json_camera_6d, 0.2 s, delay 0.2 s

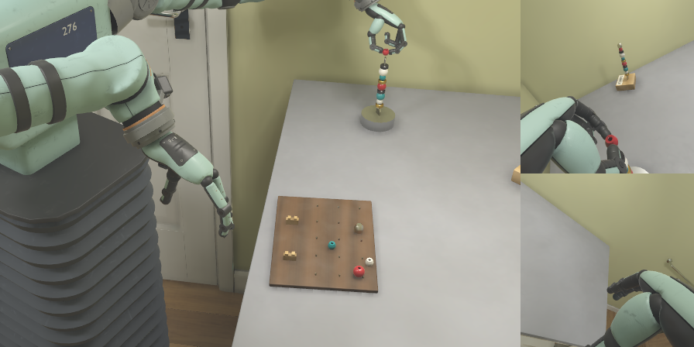R -84 49 885, -1 80 60, 84 33 -44, 81, tips 13 -10 103, 18 89 104, 3 90 105. L 282 -264 1525, -8 98 20, -98 -11 14, 4, tips 15 -26 90, 15 -49 92, 6 -37 55. Base. Camera 875, 0 -80 -60
{"right": {"position": [-0.084, 0.049, 0.885], "rotation": [0.547, -0.496, 0.674, 0.837, 0.331, -0.435], "gripper": 0.081, "thumb": [0.013, -0.010, 0.103], "index": [0.018, 0.089, 0.104], "middle": [0.003, 0.090, 0.105]}, "left": {"position": [0.282, -0.264, 1.525], "rotation": [-0.154, 0.187, -0.970, -0.985, -0.111, 0.135], "gripper": 0.004, "thumb": [0.015, -0.026, 0.090], "index": [0.015, -0.049, 0.092], "middle": [0.006, -0.037, 0.055]}, "base": [0.000, 0.000, 0.000]}

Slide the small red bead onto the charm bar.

{"right": {"position": [-0.084, 0.049, 0.885], "rotation": [0.547, -0.498, 0.673, 0.837, 0.332, -0.435], "gripper": 0.081, "thumb": [0.013, -0.010, 0.103], "index": [0.018, 0.089, 0.104], "middle": [0.003, 0.090, 0.105]}, "left": {"position": [0.281, -0.264, 1.523], "rotation": [-0.154, 0.187, -0.970, -0.985, -0.111, 0.135], "gripper": 0.001, "thumb": [0.016, -0.028, 0.089], "index": [0.016, -0.046, 0.090], "middle": [0.006, -0.037, 0.056]}, "base": [0.000, 0.000, 0.000]}
